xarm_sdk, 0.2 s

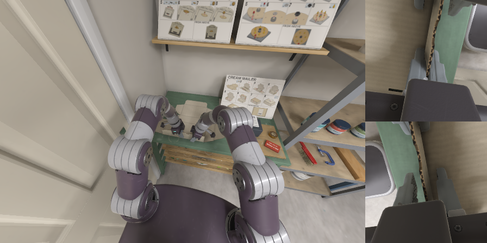R 493 56 31, 3 29 -96, 100 -1 3, 30. L 494 135 34, 3 -30 -95, -100 0 -3, 7. Base. Camera 19 19 733, 64 15 -75, 23 -97 0
right.set_servo_cartesian([492.6, 56.5, 30.7, 178.0, -16.8, 90.1])
right.set_gripper_position(272)
left.set_servo_cartesian([493.9, 135.4, 34.4, -178.3, -17.6, -90.6])
left.set_gripper_position(63)
base.move(0.0, 0.0, 0.0)

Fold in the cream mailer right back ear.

right.set_servo_cartesian([492.7, 55.6, 27.8, 177.8, -16.8, 90.1])
left.set_servo_cartesian([493.5, 135.0, 31.6, -178.4, -17.2, -90.6])
left.set_gripper_position(0)
base.move(-0.1, 0.0, 0.0)
